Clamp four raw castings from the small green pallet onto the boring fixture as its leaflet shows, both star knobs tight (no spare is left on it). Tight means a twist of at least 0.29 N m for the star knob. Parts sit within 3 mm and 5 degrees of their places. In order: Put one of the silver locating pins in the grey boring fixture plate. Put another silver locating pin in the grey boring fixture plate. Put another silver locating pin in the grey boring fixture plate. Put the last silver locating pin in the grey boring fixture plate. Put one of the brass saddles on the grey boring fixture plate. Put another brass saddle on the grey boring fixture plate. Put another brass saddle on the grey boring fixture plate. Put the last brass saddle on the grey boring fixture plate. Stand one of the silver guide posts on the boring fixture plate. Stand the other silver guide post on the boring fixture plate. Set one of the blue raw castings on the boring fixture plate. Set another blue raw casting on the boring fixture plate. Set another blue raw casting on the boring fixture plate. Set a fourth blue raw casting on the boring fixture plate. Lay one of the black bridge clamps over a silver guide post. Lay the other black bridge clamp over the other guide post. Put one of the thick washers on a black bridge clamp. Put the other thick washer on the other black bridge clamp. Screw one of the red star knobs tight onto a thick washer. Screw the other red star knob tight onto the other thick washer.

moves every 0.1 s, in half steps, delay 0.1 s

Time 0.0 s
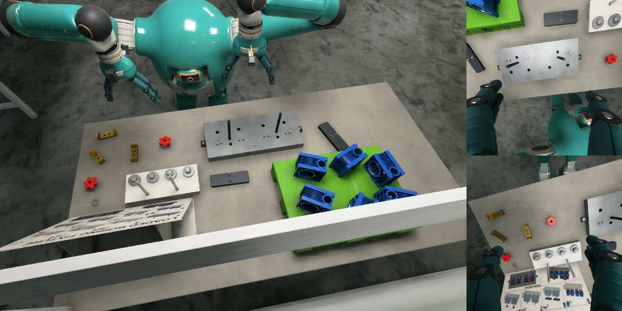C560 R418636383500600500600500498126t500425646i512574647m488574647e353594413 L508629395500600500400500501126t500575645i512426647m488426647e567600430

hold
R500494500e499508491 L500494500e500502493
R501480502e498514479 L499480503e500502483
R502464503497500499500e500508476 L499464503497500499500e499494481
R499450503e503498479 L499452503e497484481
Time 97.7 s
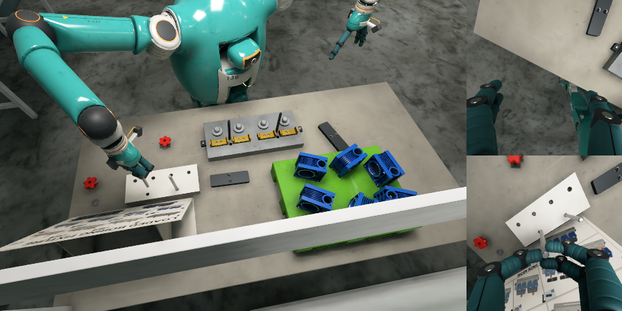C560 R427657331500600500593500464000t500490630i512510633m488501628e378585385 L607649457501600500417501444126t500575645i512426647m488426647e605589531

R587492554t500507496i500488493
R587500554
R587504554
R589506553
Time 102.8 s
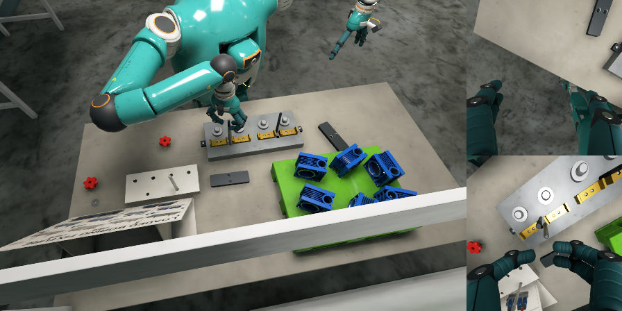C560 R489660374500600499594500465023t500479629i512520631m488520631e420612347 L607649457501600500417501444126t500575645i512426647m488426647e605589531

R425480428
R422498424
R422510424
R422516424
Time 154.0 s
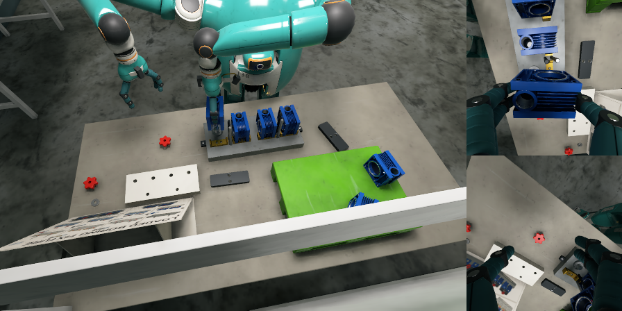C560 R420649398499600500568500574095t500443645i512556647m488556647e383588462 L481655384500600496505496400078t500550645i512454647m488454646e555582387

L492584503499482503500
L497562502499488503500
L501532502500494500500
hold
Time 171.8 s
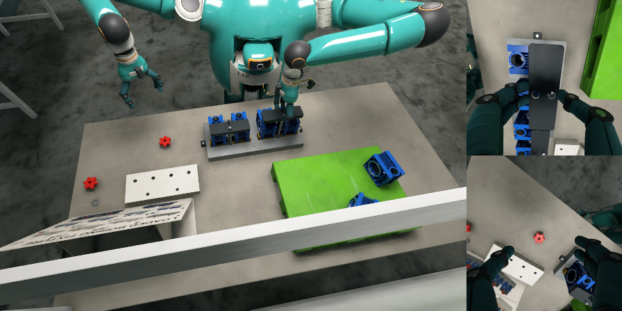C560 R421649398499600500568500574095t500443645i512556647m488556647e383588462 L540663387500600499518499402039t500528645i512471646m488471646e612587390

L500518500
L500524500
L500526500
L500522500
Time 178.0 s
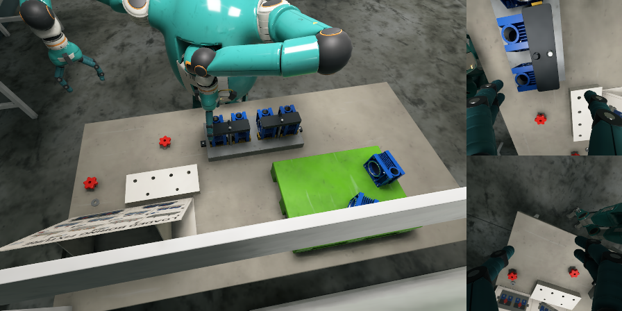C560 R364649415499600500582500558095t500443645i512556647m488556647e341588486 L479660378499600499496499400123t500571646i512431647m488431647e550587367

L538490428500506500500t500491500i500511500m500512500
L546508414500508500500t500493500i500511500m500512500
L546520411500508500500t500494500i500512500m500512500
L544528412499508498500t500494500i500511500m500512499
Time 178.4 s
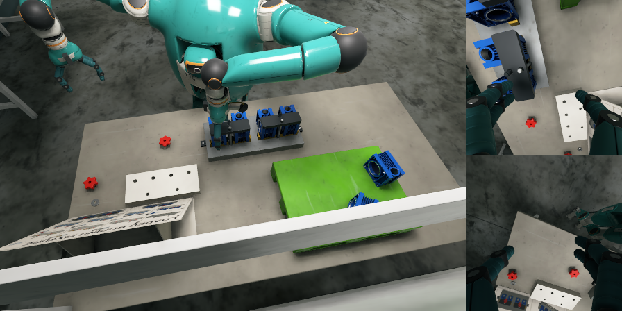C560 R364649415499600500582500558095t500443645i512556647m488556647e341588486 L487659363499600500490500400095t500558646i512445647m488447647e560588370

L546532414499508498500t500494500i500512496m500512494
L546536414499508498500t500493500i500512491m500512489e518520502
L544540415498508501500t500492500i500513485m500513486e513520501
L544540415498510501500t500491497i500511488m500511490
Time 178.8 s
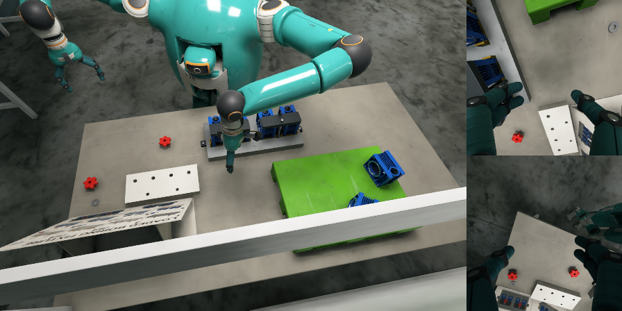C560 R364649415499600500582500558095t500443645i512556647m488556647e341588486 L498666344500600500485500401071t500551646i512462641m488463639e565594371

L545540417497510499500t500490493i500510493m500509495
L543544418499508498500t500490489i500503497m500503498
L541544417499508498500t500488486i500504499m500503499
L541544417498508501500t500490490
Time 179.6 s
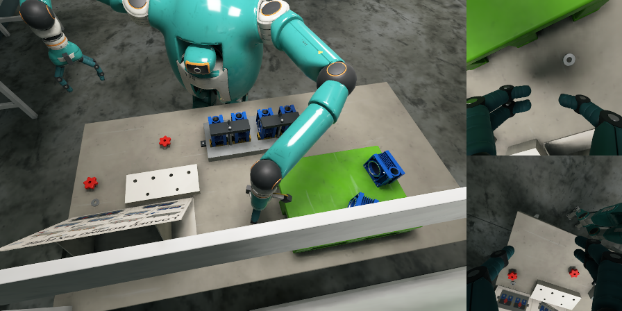C560 R364649415499600500582500558095t500443645i512556647m488556647e341588486 L517685308500600501472501404038t500530632i512475630m488475630e562608366

L535556430497508499500t500491495i500502499m500502499
L526552449497508499500t500499498i500497502m500496502
L515544468
L504526485
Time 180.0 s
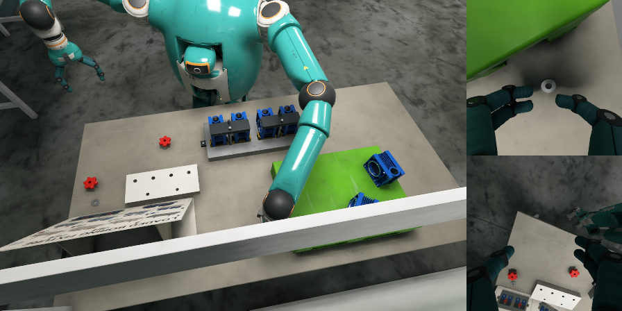C560 R364649415499600500582500558095t500443645i512556647m488556647e341588486 L525697296500600500466500406031t500525629i512476630m488476630e552619363

hold
Li500499500
L500500500500500500500
hold
hold
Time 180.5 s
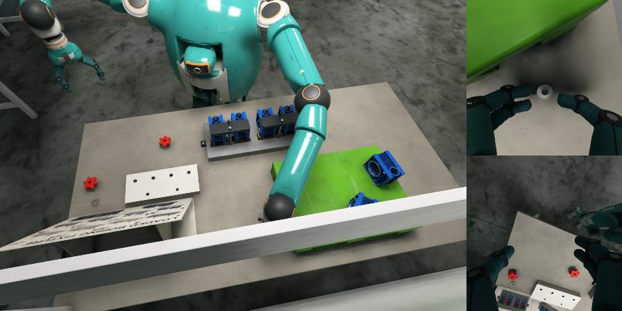C560 R364649415499600500582500558095t500443645i512556647m488556647e341588486 L525699295500600500466500406035t500527629i512475631m488475631e549621362

L497512499
L497524499
L497528499
L499522498
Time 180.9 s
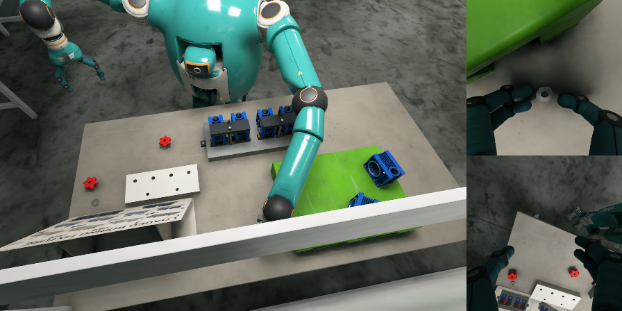C560 R364649415499600500582500558095t500443645i512556647m488556647e341588486 L524702294500600500466500406035t500527629i512475631m488475631e548623362

L500512500
hold
Lt500495500i500504500m500504500
Lt500494500i500505500m500505500
L500504500i500505500m500505500
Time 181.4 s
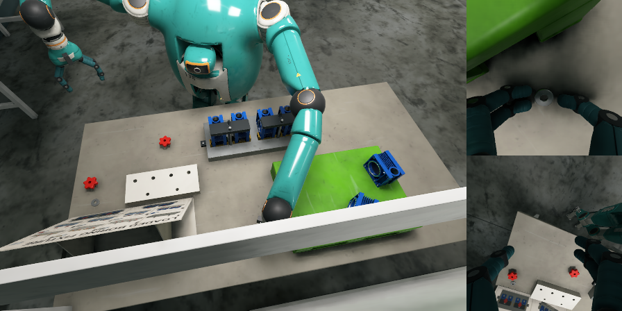C560 R364649416499600500582500558095t500443645i512556647m488556647e341588486 L524704294500600500466500406034t500526629i512475630m488475630e547625362

Li500505500m500505500
Lt500498500i500505500m500505500
hold
Lt500497501i500504501m500504501
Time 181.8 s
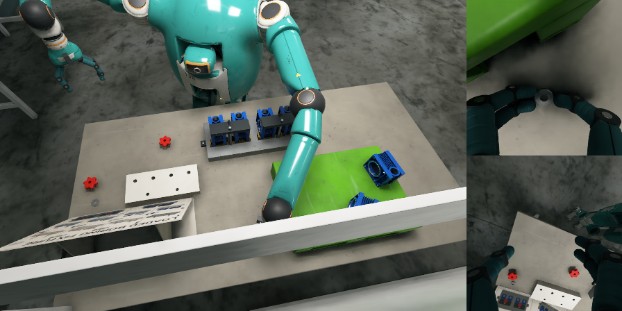C560 R364649416499600500582500558095t500443645i512556647m488556647e341588486 L524704294500600500466500406022t500521629i512482630m488482630e547625362

Lt500502501i500504501m500504501
Lt500500499i500501500m500501500
L500504500t500498498i500501498m500501498
Li500500499m500500499
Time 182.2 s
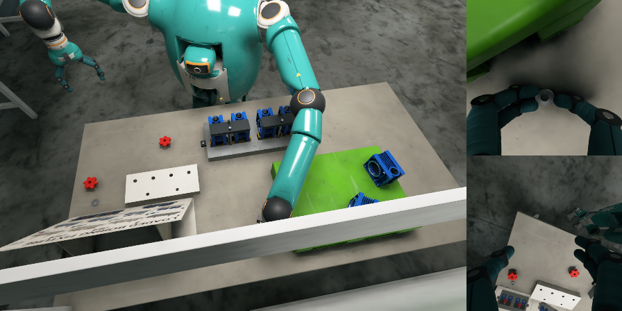C560 R364649416499600500582500558095t500443645i512556647m488556647e341588485 L524704294500600500466500406020t500521629i512484631m488484631e547625362

Lt500495499i500502499m500502499
Lt500496500i500503500m500503500
hold
hold
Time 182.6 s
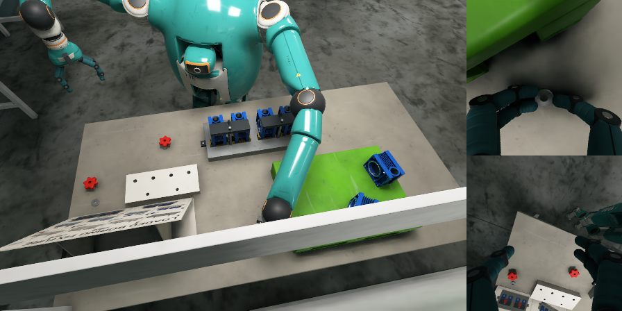C560 R364649416499600500582500558095t500443645i512556647m488556647e341588486 L524704294500600500466500406019t500520629i512484630m488484630e547625362

L500494500
L500484500500502500500
L499474503500504500500
L498468508500508500500
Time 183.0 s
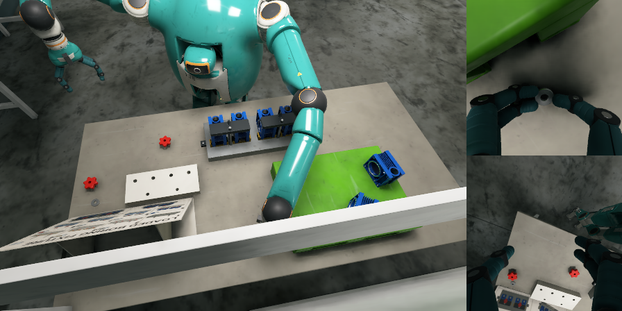C560 R364649415499600500582500558095t500443645i512556647m488556647e341588486 L524702294500600500465500406018t500520630i512484631m488484631e548624362

L495462525500518500500t500496498i500504498m500503498
L490454543500528500500
L489450556500534500500
L485450561501536502500e551450519
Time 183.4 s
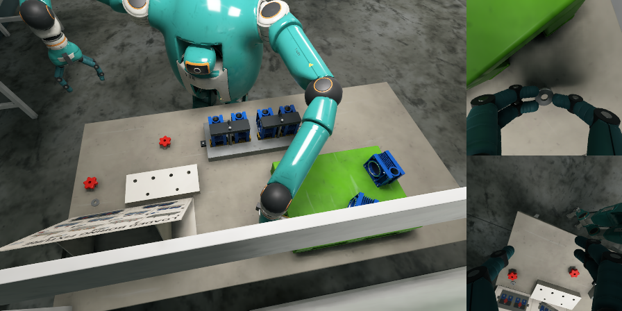C560 R364649415499600500582500558095t500443645i512556647m488556647e341588486 L523693301501600499451499413017t500520630i512485630m488485630e556617364

L483454564501538502500
L483454567500538500500
L484452566502536499500
L484456566503536501500
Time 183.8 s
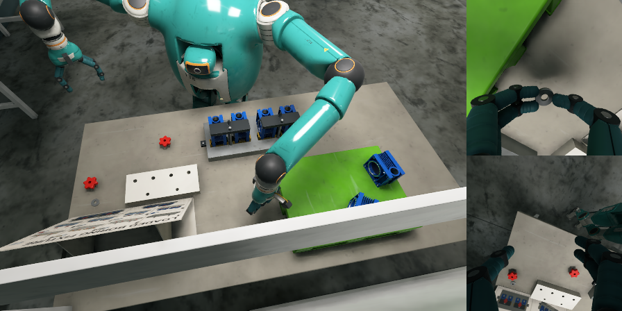C560 R364649415500600500582500558095t500443645i512556647m488556647e341588486 L519683315500600498429499430017t500520630i512485630m488485630e567607369

L484458569503538501500
L484458569503538501500
L483456567502536499500
L483458567500536500500i500503499m500502500
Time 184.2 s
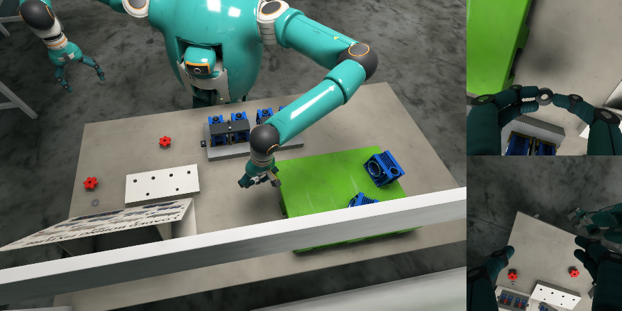C560 R364649415499600500582500558095t500443645i512556647m488556647e341588486 L515674330500600499412500453017t500520630i512485630m488485630e573601373

L484458569501536502500
L485462571503538501500
L484464569502538499500e510476515
L484468566502534499500e506476513
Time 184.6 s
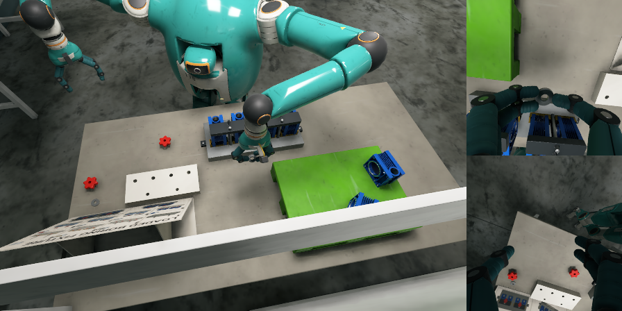C560 R364649415499600500582500558095t500443645i512556647m488556647e341588486 L511665345500600499402500479017t500520630i512485630m488485630e577596378

L485482556503528501500
L490500543503522501500
L495502521500512500500
L499500506
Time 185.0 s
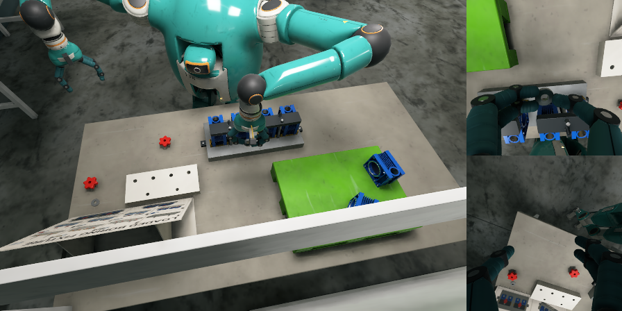C560 R364649415499600501582500558095t500443645i512556647m488556647e341588485 L509662356500600499400500498017t500520630i512485630m488485630e578593380

hold
hold
B499499504
B497497515
B494495531
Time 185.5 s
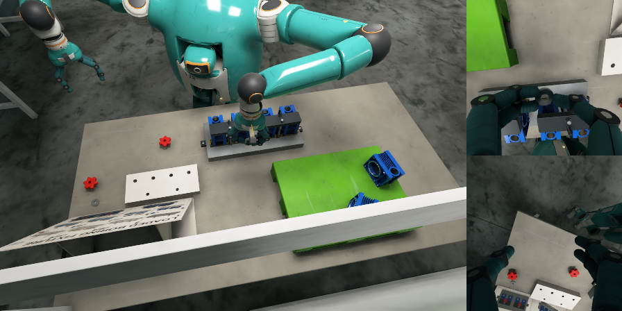C560 R364649415499600500581500558095t500443645i512556647m488556647e341588485 L509662357500600499400500498017t500520630i512485630m488485630e579593380

B491492546
B489489558
Lt500495497i500502500 B488487566
B487487569
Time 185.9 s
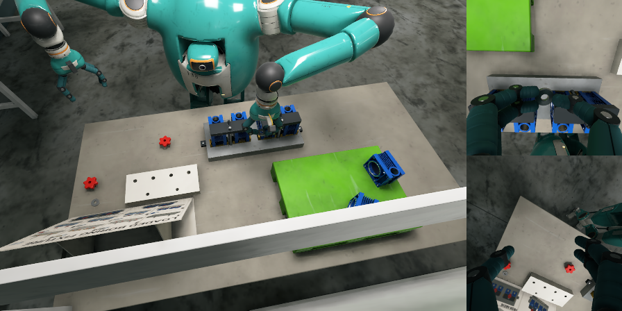C560 R370649404499600500572500570095t500443645i512556647m488556647e337588472 L522662368500600499401500483017t500520630i512485630m488485630e586593398

B488487568
B489488563
B490490554
B492493541
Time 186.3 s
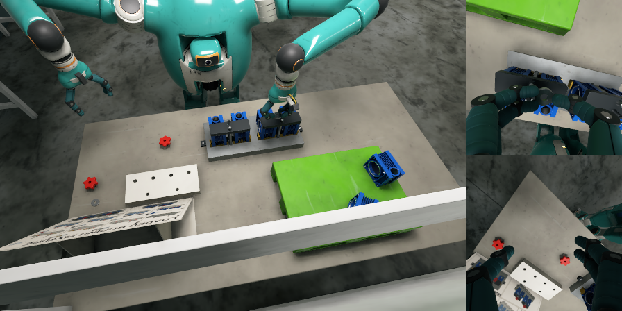C560 R380649390499600500556500583095t500443645i512556647m488556647e334588450 L536662385500600499407500464017t500519630i512484631m488485631e593593428

B495496525
B498498510
hold
hold
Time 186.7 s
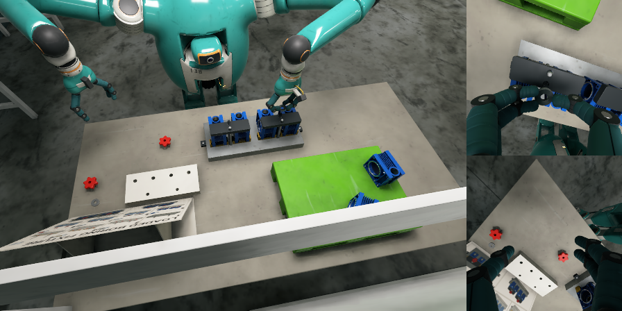C560 R384649387499600500551500586095t500443645i512556647m488556647e334588441 L540662392500600499409500458017t500519630i512484631m488485631e594593442

hold
hold
L498518501
L497534499
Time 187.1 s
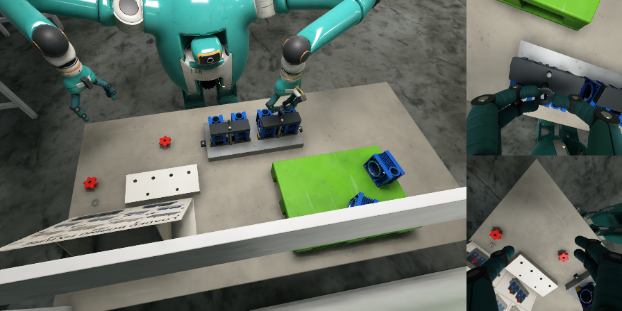C560 R384649387499600500551500586095t500443645i512556647m488556647e334588441 L540662391501600499409500458017t500519630i512484631m488485631e594593441

L498534501
L500524500
L500524500
L501528502
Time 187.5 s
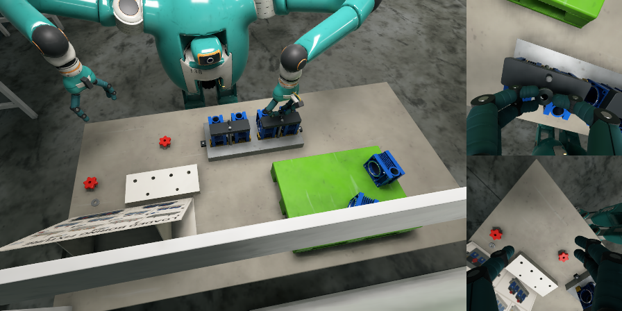C560 R384649386499600500551500586095t500443645i512556647m488556647e334588441 L540669391501600499409500458018t500519630i512485631m488485631e594596440

L501518502
hold
hold
Lt500497499
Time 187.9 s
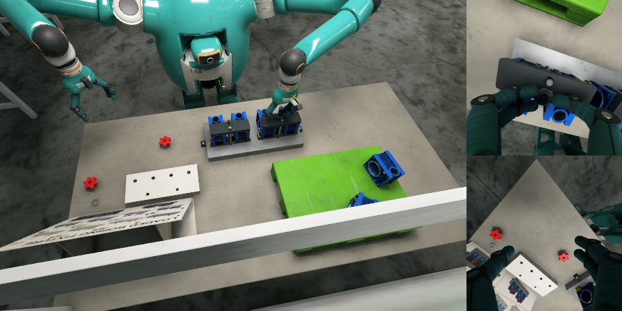C560 R384649386499600500551500586095t500443645i512556647m488556647e334588441 L540672391501600499409500458018t500519629i512484631m488484631e594597439

Lt500499500i500501500m500501500
Lt500501500i500499500m500499500
Lt500502500i500498500m500498500
Lt500504500i500496500m500496500
